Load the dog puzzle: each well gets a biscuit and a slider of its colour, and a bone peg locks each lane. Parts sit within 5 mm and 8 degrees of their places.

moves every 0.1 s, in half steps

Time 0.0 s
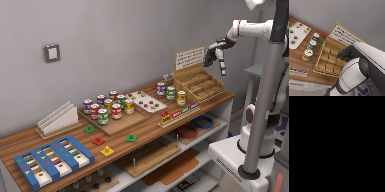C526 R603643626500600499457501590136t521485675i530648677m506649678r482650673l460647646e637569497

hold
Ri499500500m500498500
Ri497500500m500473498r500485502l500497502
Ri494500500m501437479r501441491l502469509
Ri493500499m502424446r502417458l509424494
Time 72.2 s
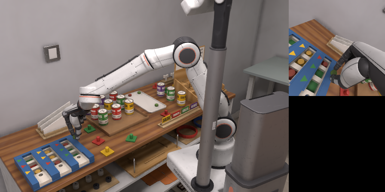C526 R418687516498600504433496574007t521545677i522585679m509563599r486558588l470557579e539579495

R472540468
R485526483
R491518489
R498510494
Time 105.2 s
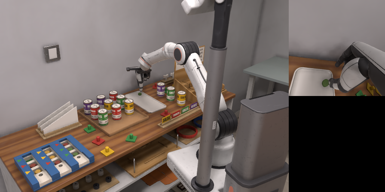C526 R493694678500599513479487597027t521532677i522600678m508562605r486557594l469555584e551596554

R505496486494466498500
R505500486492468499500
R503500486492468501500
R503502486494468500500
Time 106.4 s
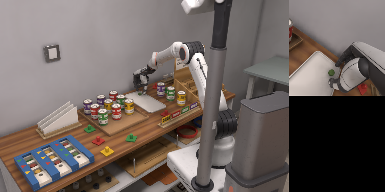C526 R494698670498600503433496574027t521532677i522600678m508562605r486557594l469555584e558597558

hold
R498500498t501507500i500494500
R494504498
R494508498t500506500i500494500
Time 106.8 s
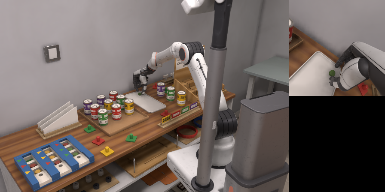C526 R493699670498600503433496574019t522538677i522596678m508561605r486557594l469555584e557598558

R498512498t500506500i500494500
R502512498t500505500i500494500
R502508498t500505500i500493500
R502504498t499505500i500493500
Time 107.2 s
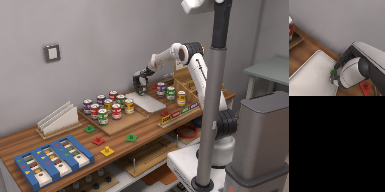C526 R492702670498600502433497574009t522544677i522588679m508561605r486557594l469555584e557599559

Rt499506500i500493500
Rt500506499i501493499
Rt500504498i500495498m500500499r500500499l501500499
Rm500500497r500501497l501501497
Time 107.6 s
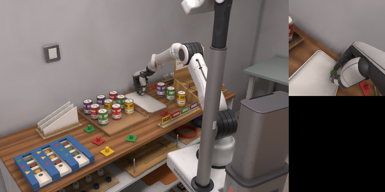C526 R492702670498600502433497574006t521545677i522585679m508562605r486557593l470555584e557599559

Rm500500496r500500496
R502496498m500500495r500500496l500501497
R500488498r500501497l500500498
R493480490
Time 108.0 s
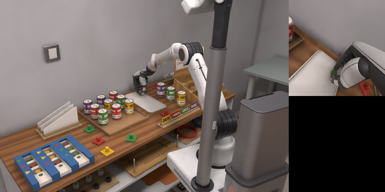C526 R492701670498600502433496574007t521545677i522584678m509562600r486558589l470556580e557599559

R485474481
R474466466
R461454452498500500500
R445436427498498498500m500500498r499500499l500500499
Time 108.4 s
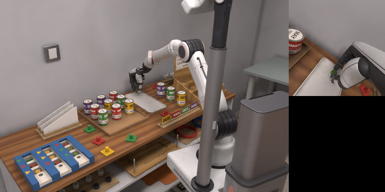C526 R485692662497600502433497574007t521545677i522584678m509562600r486558588l470556580e556593553

R432424404496496498500
R424420385
R422426375496498498500
R423438369494498498500
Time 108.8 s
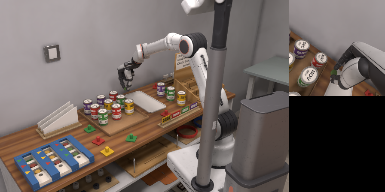C526 R469677637498600501432498573007t521545677i522584678m509563598r486558588l469556579e554583537

R423444361
R424454357496496498500
R426462357
R424474355496498500500
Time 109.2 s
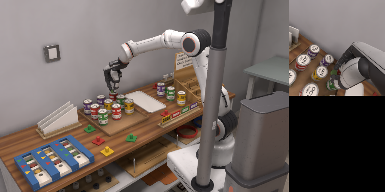C526 R452667606499600499431500572007t521545677i522584678m509563598r486558587l469556579e555576522

R422480351496498500500
R420490353496498500500
R418498353
R414508357
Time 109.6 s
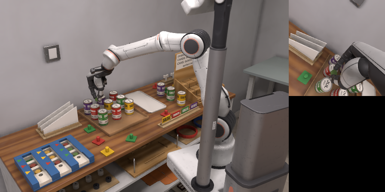C526 R435666574499600498431501572007t521545677i522584678m509563598r486558587l469556579e553574512

R411516362
R407524370
R403530372498500502500
R396536377500502502500
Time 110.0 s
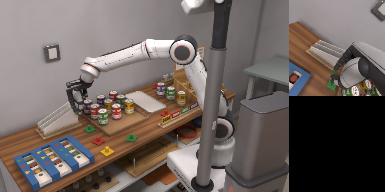C526 R413672546499600498431501573007t521545677i522584678m509563598r486558587l469556579e541578506

R392542381t501505499i500497499
R392546387502500502500
R395546391502500504500
R398546384502502504500
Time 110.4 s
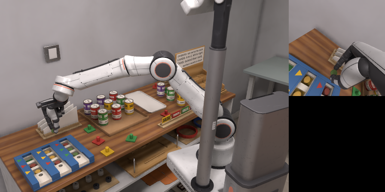C526 R390682521499600500432499573007t521545677i522585678m509563598r486558587l469556579e521593499

R406546384502502504500
R427538393502502504500
R448528403
R467516426500500504500
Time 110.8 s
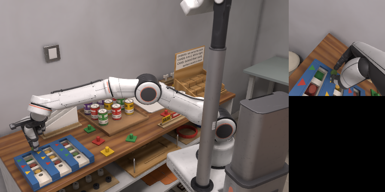C526 R375690498499600502433497575007t521545677i522585678m509563598r486558587l469556579e506612488

R480510447
R488506465500500502500
R492504474
R497502486
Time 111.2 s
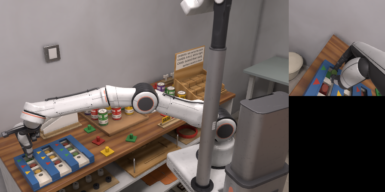C526 R372692491498600503434497575007t521545677i522585678m509563598r486558587l469556579e502620484

hold
hold
hold
hold
R504498502
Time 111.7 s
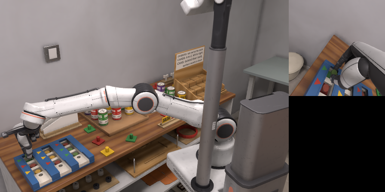C526 R372692491498600503433497575007t521545677i522585678m509563598r486558587l469556579e502620484

R504498504
hold
hold
hold
R502500498t501502500i500498500
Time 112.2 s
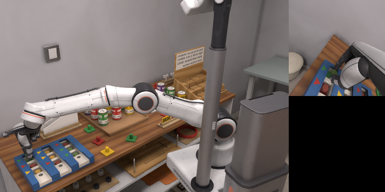C526 R372692491498600503433497575007t521545677i522585678m509563598r486558587l469556579e502620484

R502502498t500501500i500499500
R504502498t500499500i500501500
Rt500499500i500502500
R504496500t500498500i500503500
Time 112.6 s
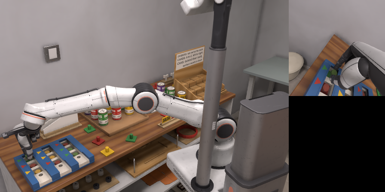C526 R372693491498600503433497575009t521544677i522586678m509562598r486558587l469556579e502620484

R502494500t500497500i499503500
R506484502t500492500i499509500m500500503r500500502l500500502
R512472505t500489500i499513500r500500503
R527462516t500493500m500500503l501499503
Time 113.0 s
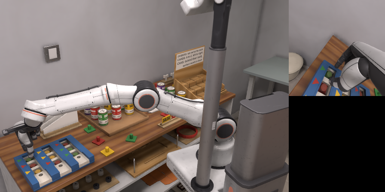C526 R374689491497600503433496574024t521534677i522597678m509562601r486558590l469556581e503618484

R546462527m500500503r500500503l501500502
R563466536m500500503r500500503l501500502
R573472543502500500500l501500502
R586478550m500500502r500500502
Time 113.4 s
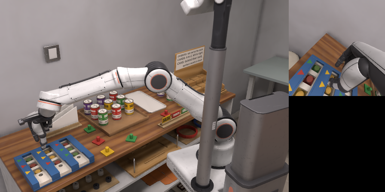C526 R385683498497600503433496574027t521533677i521601678m509562604r486558593l470556584e514600488

R596482556
R604488561500500500500
R606494561
R606500561502500498500
